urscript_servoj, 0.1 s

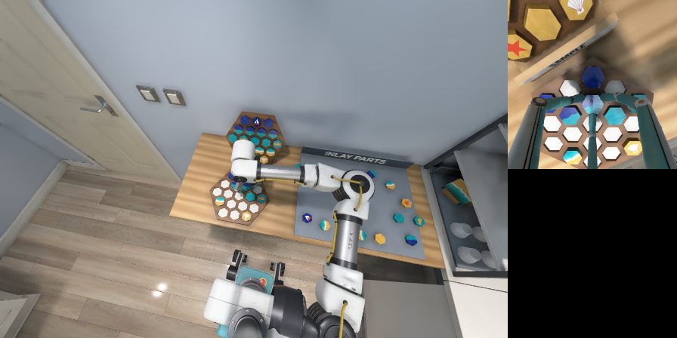R joints 105 8 -89 108 99 -90 -115, 473 144 29, 0 0 -100, -82 -57 0, 36, tips 0 -23 199, 21 12 199, -22 13 199. Torso joints 272. Base. Camera 132 14 879, 46 13 -88, 26 -97 0
servoj([1.8290, 0.1344, -1.5535, 1.8798, 1.7196, -1.5654, -2.0017])
rq_move(203)
set_thumb([0.000, -0.023, 0.199])
set_index([0.021, 0.012, 0.199])
set_middle([-0.022, 0.013, 0.199])
set_torso([0.272])
set_base([0.000, 0.000, 0.0000])

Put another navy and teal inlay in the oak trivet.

servoj([1.8269, 0.1349, -1.5556, 1.8810, 1.7165, -1.5636, -2.0009])
rq_move(200)
set_thumb([0.000, -0.024, 0.199])
set_index([0.022, 0.013, 0.199])
set_middle([-0.023, 0.014, 0.199])
